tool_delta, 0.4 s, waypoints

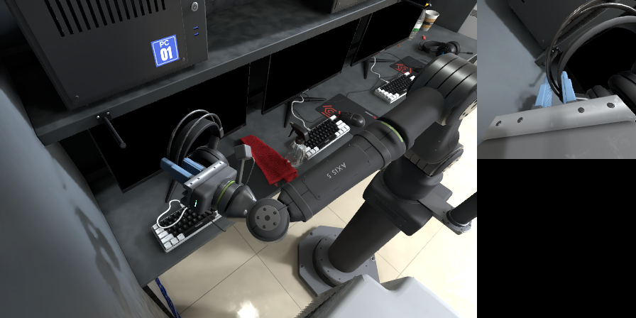R -119 432 339, -83 -2 56, 51 36 78, 19. Camera 887, 2 78 63, 100 -3 0

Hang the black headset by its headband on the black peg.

R470416552500500499481
